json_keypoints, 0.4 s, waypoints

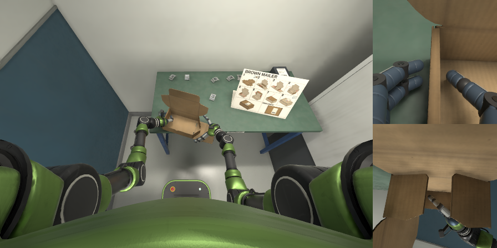R 527 -90 40, 37 77 -51, -93 33 -17, 126, tips 0 -100 129, 12 99 131, -12 101 130. L 634 140 34, 75 -28 -60, -36 -93 -2, 29, tips 0 24 146, 12 -23 147, -12 -23 146. Base. Head 0 62. Camera 97 0 912, 47 0 -88, 0 -100 0
{"right": {"points": [482.6, -183.5, 102.1, 594.5, -114.5, 52.5, 458.7, -66.5, 28.1], "thumb": [0.0, -100.0, 128.9], "index": [11.5, 99.0, 130.8], "middle": [-11.5, 100.8, 129.6]}, "left": {"points": [544.2, 173.9, 106.7, 624.9, 117.4, 33.8, 642.8, 163.5, 34.7], "thumb": [0.0, 23.7, 145.6], "index": [11.5, -22.9, 146.7], "middle": [-11.5, -22.9, 146.4]}, "base": [0.0, 0.0, 0.000], "head": [0.001, 1.082]}

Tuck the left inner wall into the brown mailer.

{"right": {"points": [474.9, -205.1, 104.9, 586.6, -136.1, 55.1, 451.2, -88.1, 30.9], "thumb": [0.0, -102.0, 127.1], "index": [11.5, 101.2, 128.8], "middle": [-11.5, 101.4, 129.1]}, "left": {"points": [544.4, 174.1, 106.4, 627.8, 124.3, 33.8, 640.4, 157.0, 34.4], "thumb": [0.0, 15.6, 145.6], "index": [11.5, -14.9, 146.6], "middle": [-11.5, -15.7, 146.4]}, "base": [0.0, 0.1, 0.000]}
